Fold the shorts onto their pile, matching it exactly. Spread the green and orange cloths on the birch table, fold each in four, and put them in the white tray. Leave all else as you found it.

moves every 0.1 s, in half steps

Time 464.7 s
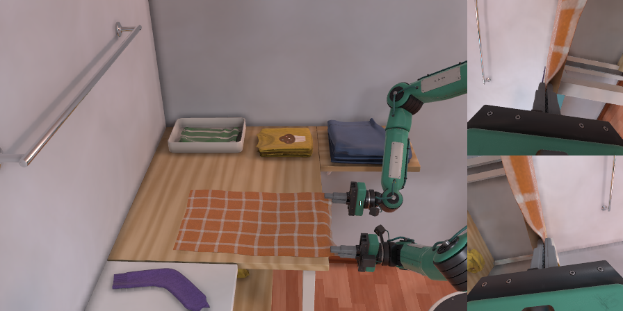C532 R568763598401496510504400499002e646701656 L563764532401496510496600500002e621706454

hold
hold
R498486499499500496500 L498484499501500496500
R494474500499500491500 L494472500501500492500e487476489
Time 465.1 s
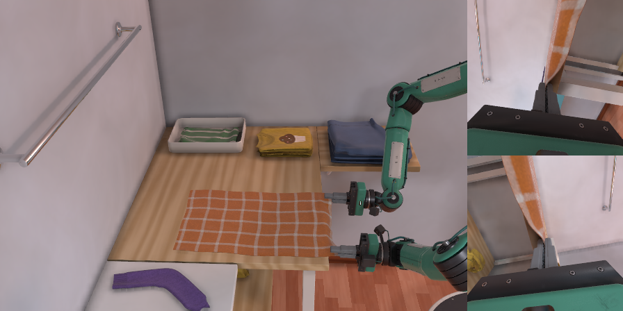C532 R568762599400497510503400499002e646701657 L563763532401497510497600500002e621705454

R492466499499500491500 L492468499499500491500e484470486
R491468501499500491500 L492468499499500491500e486472486
R483468500498500489500 L484468503498500487500
R474470501499500485500 L473468503499500485500
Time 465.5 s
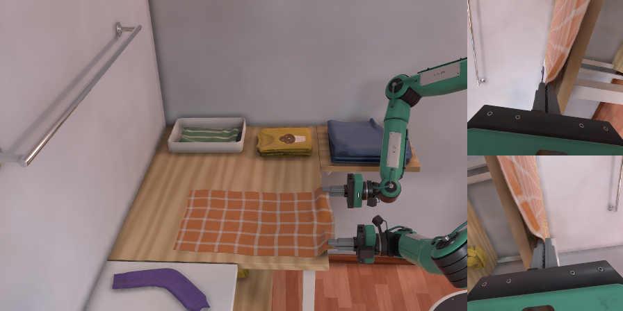C532 R565756599401505510495400501002e645695661 L560757532401505510505600499002e618699451

R469470504498500482500e485460512 L467470503499500485500
R467470503498498482500e484460509 L467470503497500484500
R467468503497498484500e486460510 L467468503498500482500
R469468504497500484500 L470470502498500482500
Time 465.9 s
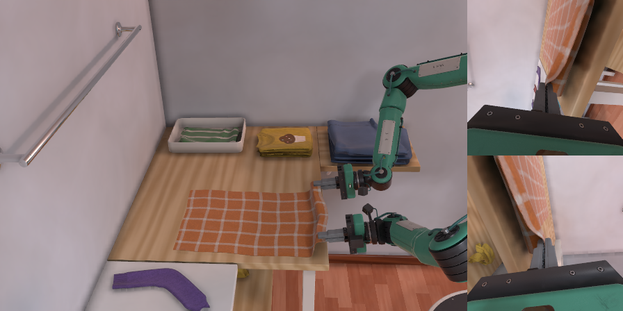C532 R558750599402517509483401502002e643687664 L553751533402517509517599498002e615692448

R467468503500500483500 L470468502500500483500
R468470501500500483500 L469468504500502483500
R467468503499500480500 L467468503499502480500
R464464504498500476500 L463464502497500478500e481452499
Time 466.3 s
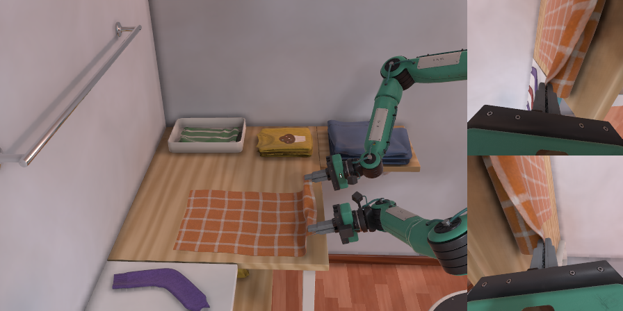C532 R551744600405530509470405502002e640679665 L545745533405530510530595497002e612685446

R463462503496500475500 L463462503496500475500
R465462502496500475500e477444494 L464462504496500475500
R465462502498500476500 L465462502496500475500
R465462502499500474500 L465464502498500476500
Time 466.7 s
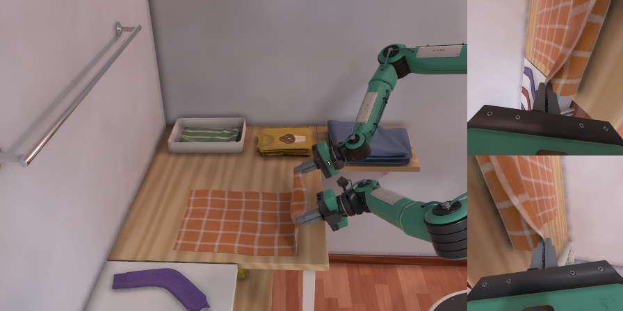C532 R543736601412546508454411504002e636667665 L537737534412546508546589495002e609674447

R465462502499500474500 L465462502499500474500
R465462502496500475500 L467462503497500473500
R467462503496500475500 L466460505498500476500
R467462503497500473500 L466462505498500476500
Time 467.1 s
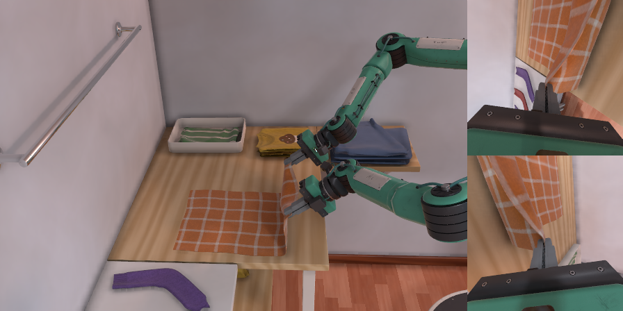C532 R535729602422562507438421506002e633657662 L529730535422562508562579494002e606664449

R465462502498500471500 L463462502497500473500
R461462503498500471500 L461462503496500469500e484454539
R461462503498500470500e468456454 L461464503496500469500e484460545
R461462503496500469500 L462462505496500469500
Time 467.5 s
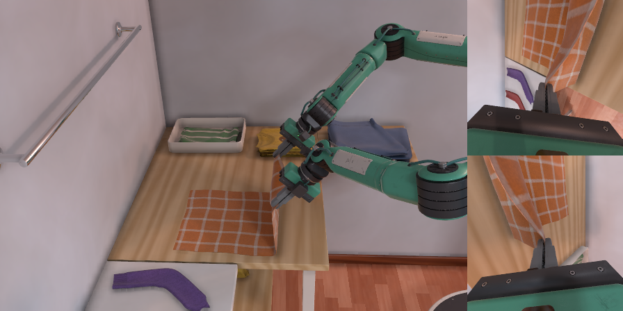C532 R526722603436577506423436507002e628647656 L520722536437577506577564492002e603655455

R461460503496500469500 L463462503498500470500
R465466502496500469500 L461464503498500470500
R463462502496500469500 L461462503496500469500
R466464500496500471500 L464464504498500471500
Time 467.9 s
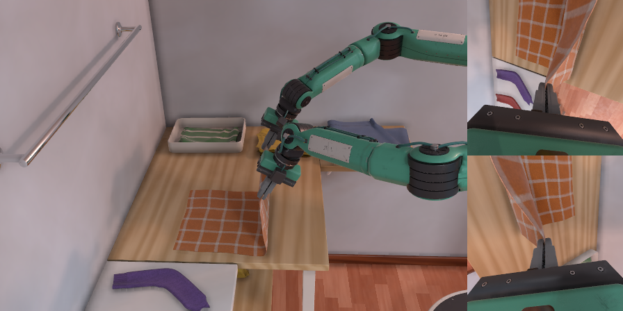C532 R517714604455589504411455508002e622644645 L511715536456590504589545491002e601651467

R481476499498500482500 L482476504498500482500
R496490499500500494500 L496490499
hold
L505496498
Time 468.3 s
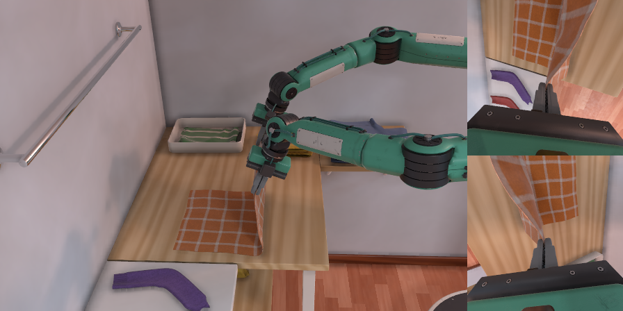C532 R514711604463593504408462509002e619644639 L509712537463593504592537491002e600651474

hold
hold
hold
R504500499
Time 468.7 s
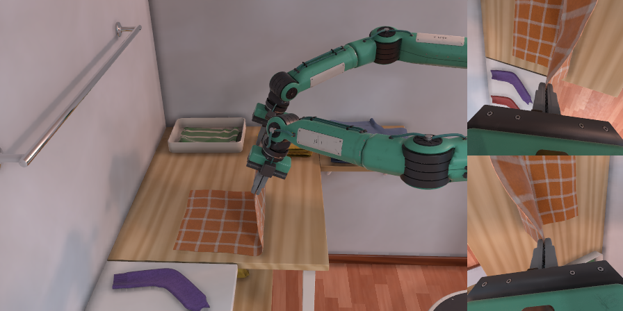C532 R514711604463593504408462509002e619644639 L509712537463593503592537491002e600651474

hold
hold
hold
hold
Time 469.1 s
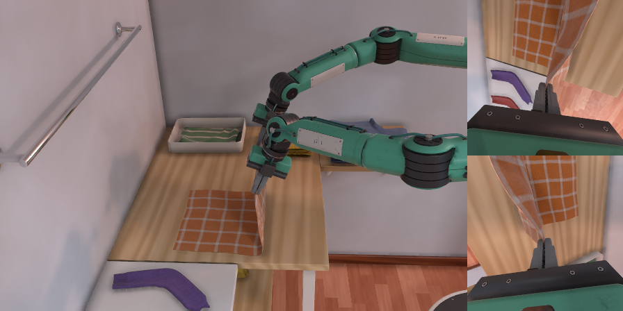C532 R514711604463593504408462509002e619644639 L509712537463593503592537491002e600651474

hold
hold
R504496499
hold
hold
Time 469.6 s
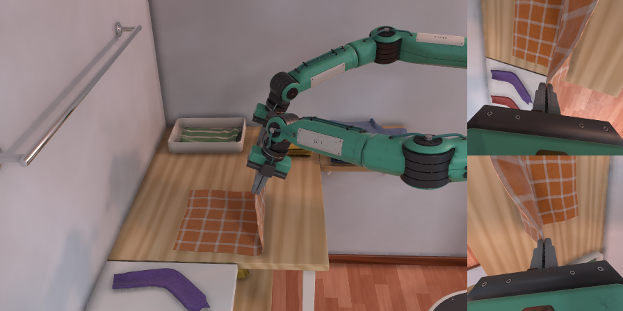C532 R514711604462593504408462509002e619644639 L509712537463593503592537491002e600651474

hold
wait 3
R505498498 L505498498 B501500500
R507498498 L507498498 B502500500
R509498499 L508498496 B503500500
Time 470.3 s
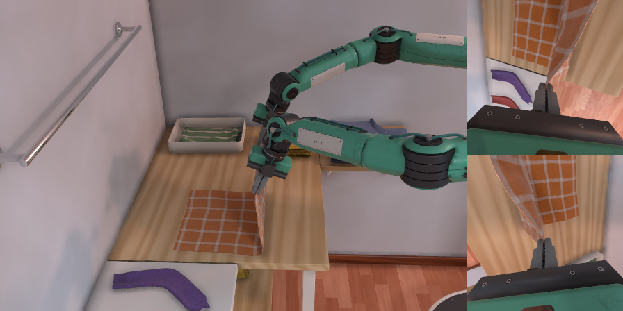C532 R514711604462593504408462509002e619644639 L509712537463593503592538491002e600651473

R509498499 L510498497 B503499500
R511496498 L511498498 B504499500
R514496497 L513496498 B505499500
R514498497 L514496497 B506500500
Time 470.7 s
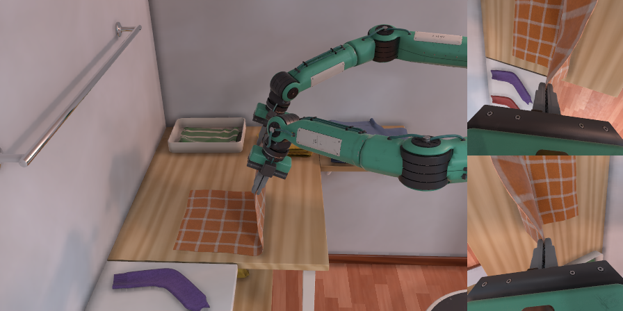C532 R514711604462593504408462509002e618643642 L509712537463593503592538491002e598651472

R512498496 L515498495 B506500500
R514498497 L515498495 B507499500
R518496496 L518498496 B508499500
R520498497 L520498497 B508499500
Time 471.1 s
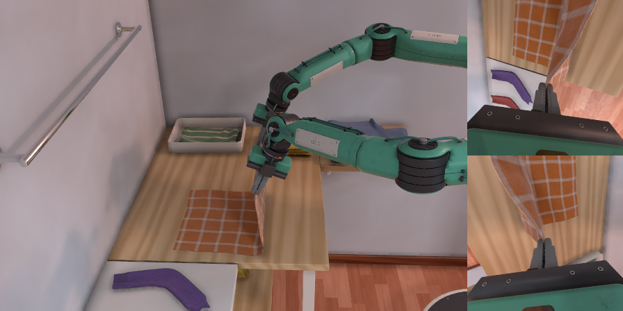C532 R514711604462593504408462509002e616643644 L509712537463593503592538491002e596650469

R521498495e501494503 L521498495 B509499500
R522496493 L521496495 B510499500
R521496495 L522496493 B510499500
R523500496 L524500494e503496486 B511499500
